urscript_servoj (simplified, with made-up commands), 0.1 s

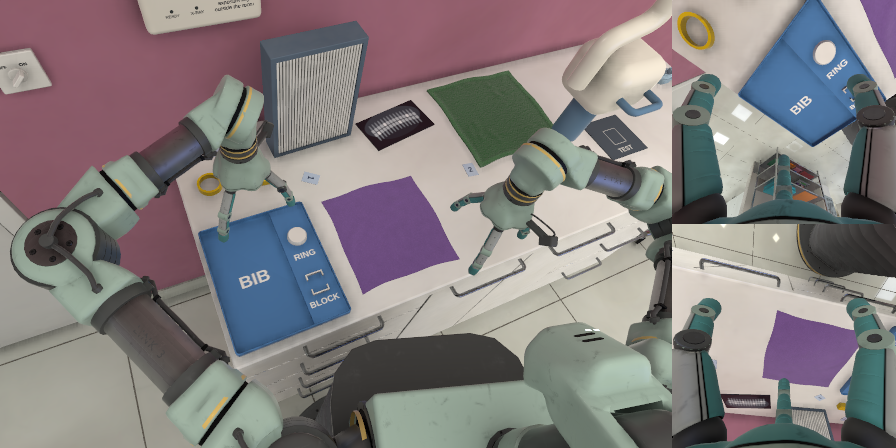R joints 91 42 -76 121 -128 128 123, 414 -179 147, 0 0 -100, 0 100 0, 142, tips 0 -82 147, 71 41 147, -71 41 147. L joints 103 50 -91 99 -121 119 -80, 496 284 169, 0 0 -100, 0 -100 0, 142, tips 0 82 147, 71 -41 147, -71 -41 147. Torso joints 367. Base. Camera 39 228 854, 50 -14 -85, -10 -99 10
right: servoj([1.5813, 0.7358, -1.3227, 2.1042, -2.2341, 2.2365, 2.1549])
right: rq_move(0)
right: set_thumb([0.000, -0.082, 0.147])
right: set_index([0.071, 0.041, 0.147])
right: set_middle([-0.071, 0.041, 0.147])
left: servoj([1.7969, 0.8687, -1.5951, 1.7360, -2.1116, 2.0838, -1.4030])
left: rq_move(0)
left: set_thumb([0.000, 0.082, 0.147])
left: set_index([0.071, -0.041, 0.147])
left: set_middle([-0.071, -0.041, 0.147])
set_torso([0.367])
set_base([0.000, 0.000, 0.0000])

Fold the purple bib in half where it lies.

right: servoj([1.5775, 0.7252, -1.3273, 2.1072, -2.2354, 2.2298, 2.1451])
right: set_thumb([0.000, -0.080, 0.147])
right: set_index([0.070, 0.040, 0.147])
right: set_middle([-0.070, 0.040, 0.147])
left: servoj([1.7834, 0.8425, -1.5916, 1.7219, -2.1123, 2.0723, -1.3937])
left: set_thumb([0.000, 0.080, 0.147])
left: set_index([0.069, -0.040, 0.147])
left: set_middle([-0.069, -0.040, 0.147])
set_base([0.000, 0.000, -0.0004])
